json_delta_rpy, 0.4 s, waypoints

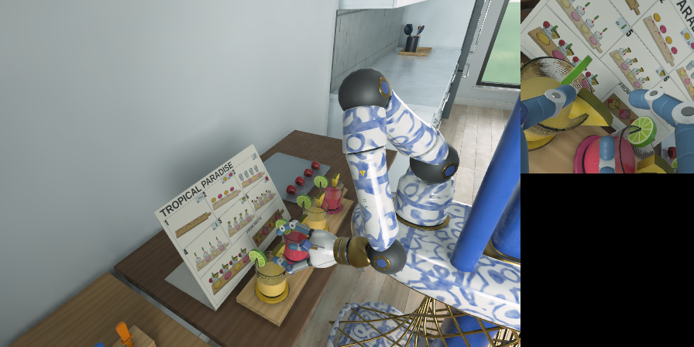R 321 328 142, 93 2 -36, 12 -96 27, 62, tips 0 -43 146, 29 17 147, -35 20 147. Base. Camera 51 805 691, 49 -70 -52, -83 -56 -4

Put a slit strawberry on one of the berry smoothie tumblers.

{"arm": {"position": {"x": -9.9, "y": -37.5, "z": 51.8}, "rotation": {"roll": 11.8, "pitch": 1.3, "yaw": -12.3}, "grip": 0.51, "thumb": {"thumb_x": 0.0, "thumb_y": -0.6, "thumb_z": 0.0}, "index": {"index_x": 9.5, "index_y": 5.1, "index_z": -0.5}, "middle": {"middle_x": -2.5, "middle_y": 2.1, "middle_z": 0.0}}, "base": {"forward": 0.1, "left": 0.1, "turn_left": 0.0}}
